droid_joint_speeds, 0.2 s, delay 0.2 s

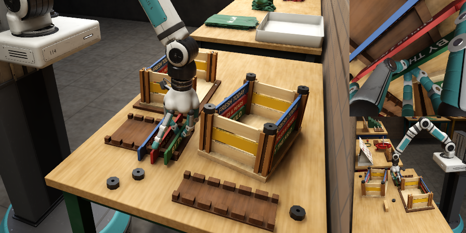R joints 4 45 102 0 34 -6, 594 -38 46, 0 0 -100, 100 2 0, 5, tips 0 -10 147, 112 -36 130, 6 9 146, -6 9 146, -111 -36 131. Torso joints 723. Base. Camera 866 -762 558, -32 80 -51, 93 38 0

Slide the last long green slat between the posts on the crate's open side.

[-0.06, -0.47, 0.05, 0.00, 0.42, 0.06, 0.97, 0.000, 0.000, 0.000, -0.018, 0.005, 0.009, 0.000, 0.000, 0.000, 0.000, 0.000, 0.000, 0.019, 0.006, 0.016, 0.000, 0.000, 0.000, 0.00]
